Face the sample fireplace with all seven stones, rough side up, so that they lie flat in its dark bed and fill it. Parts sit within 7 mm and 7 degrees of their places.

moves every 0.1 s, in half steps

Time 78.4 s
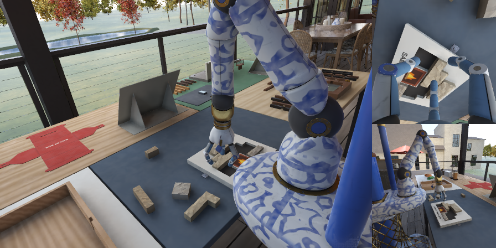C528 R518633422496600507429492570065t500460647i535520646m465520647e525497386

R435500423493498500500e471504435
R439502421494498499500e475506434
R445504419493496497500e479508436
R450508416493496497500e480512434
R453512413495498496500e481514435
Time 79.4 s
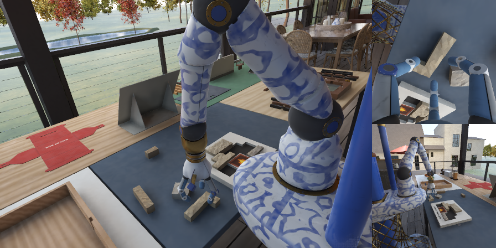C528 R496639386500600500426500567065t500460647i535520646m465520647e514503358

hold
hold
hold
R499508498
R495520496t500503500i498499500m503498500
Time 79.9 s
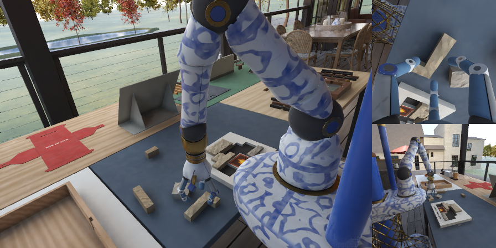C528 R496641386500600500426500567065t500460647i535520646m465520647e513503358

R496528498t500505500i496498500m505497500
R499530498t500505500
R500522500t500505500i496498500m505497500
R498512501t500505500i496498500m505497500
Rt500505500i496498500m505497500
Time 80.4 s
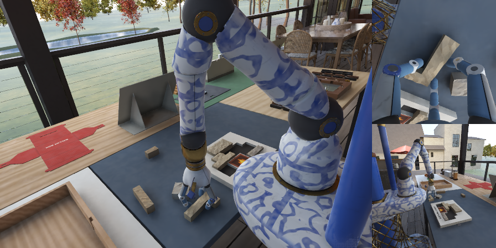C528 R495646386500600500426500567051t500468647i530517646m472517647e508507363

Rt500505500i496498500m505497500
Rt500505500i496497500m505497500
Rt500505500i496497500m500499500
Rt500505500i496497500
Rt500501500i496497500
Ri496497500
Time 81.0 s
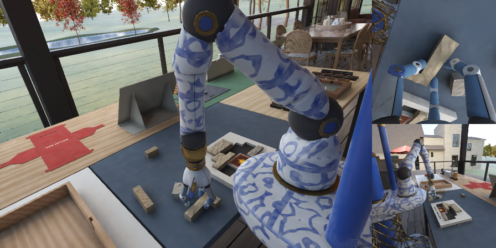C528 R495646386500600500426500567041t500473647i524515647m474515647e508507363

Rt500500499i495497499
Ri495496499
Rt500505498i497497498m505497498
Rt500510497i493495497m510494496
Rt500513496i490493495m514492495
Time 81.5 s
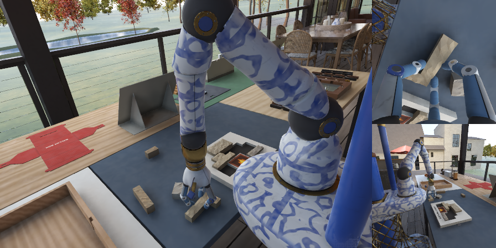C528 R495646386500600500426500567035t500473647i520513646m478514645e508507363

Ri490492495m510493496
Rt500512496i492491496m505493498
R500498500t500511496i495491497m502493498
R501488502i496491497m502492498
R506474508
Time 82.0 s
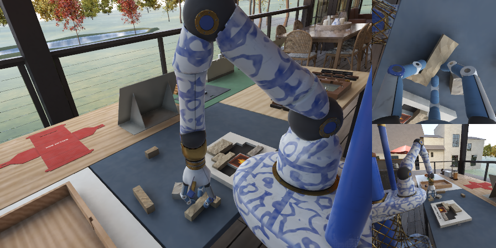C528 R495645386500600500426500567031t500473647i517513645m481513645e509506362

R515464531501502502500i493493496m507494497
R525460559502502503500e528474519
R537464579503502505500
R542468590505502507500
R549474596507504507500i495492497m503494497
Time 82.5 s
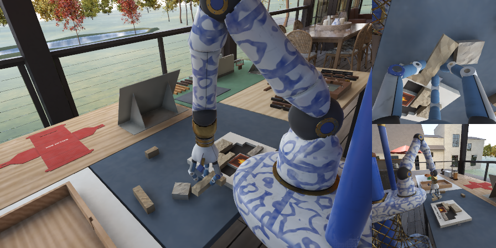C528 R504636405495600503427494568029t500474647i515513644m484513645e517499371

R553480595509504509500
R556484593510504507500e542486569
R558484591511504505500
R560488587512504503500
R562490586514504502500i496492497m503493498
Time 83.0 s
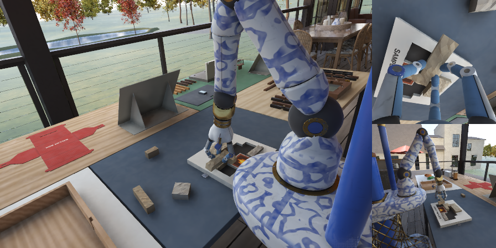C528 R519632430490599513430484570029t500473647i515513644m483513644e529495389

R566492586513504501500
R565494584509504499500
R565500581498504494500
R566504578486502488500i497491497m502493498
R566508576478502486500e442558546
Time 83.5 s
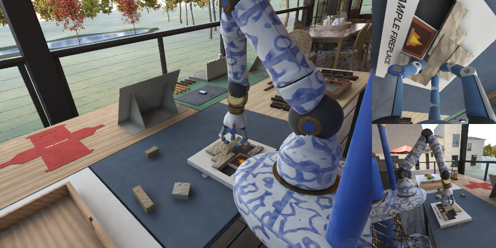C528 R537632452495599510431489572029t500473647i515513644m483512644e531499402

R565512567476504487500
R552518549484504492500
R534522530492502496500
R515516514
hold
